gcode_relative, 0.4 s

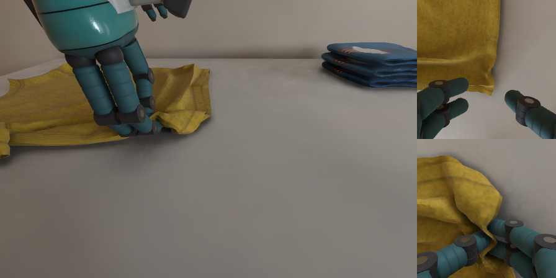R 366 79 820, 14 -10 -99, -99 0 -14, 0, tips 0 -4 141, 12 6 145, -12 7 145. L 626 103 934, 0 -25 -97, 100 -1 0, 36, tips 0 27 146, 12 -26 147, -12 -26 146. Base. Head 0 37. Camera 183 0 929, 80 0 -60, 0 -100 0

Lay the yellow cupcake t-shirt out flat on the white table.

T1 G91 G1 X-4.6 Y-0.1 Z1.3 A0.0 B0.0 C0.0 S34.9
T1 M100 (thumb) 0.0 -32.8 10.9
T1 M100 (index) 0.0 28.2 7.9
T1 M100 (middle) 0.0 27.5 7.8
